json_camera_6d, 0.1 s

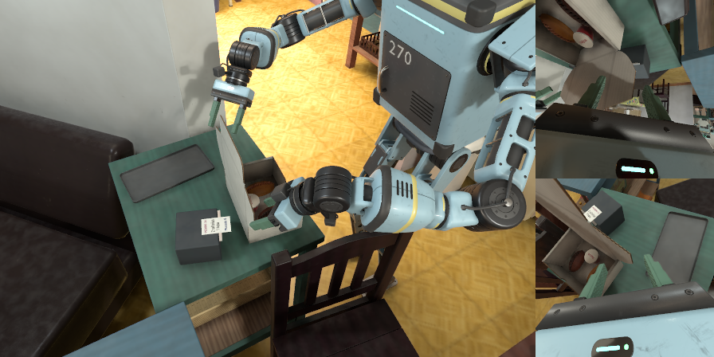R -128 -151 1066, -30 95 7, -91 -30 28, 65. L -10 80 850, -64 28 71, -42 65 -63, 65. Base. Camera 856, 0 -69 -72
{"right": {"position": [-0.128, -0.151, 1.066], "rotation": [-0.290, -0.024, -0.957, -0.909, -0.304, 0.283], "gripper": 0.065}, "left": {"position": [-0.010, 0.080, 0.850], "rotation": [0.642, 0.706, 0.298, -0.420, 0.649, -0.634], "gripper": 0.065}, "base": [0.000, 0.000, 0.000]}

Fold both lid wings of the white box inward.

{"right": {"position": [-0.129, -0.148, 1.066], "rotation": [-0.292, -0.024, -0.956, -0.908, -0.305, 0.286], "gripper": 0.065}, "left": {"position": [-0.012, 0.081, 0.851], "rotation": [0.642, 0.706, 0.298, -0.420, 0.649, -0.634], "gripper": 0.065}, "base": [0.000, 0.000, 0.000]}
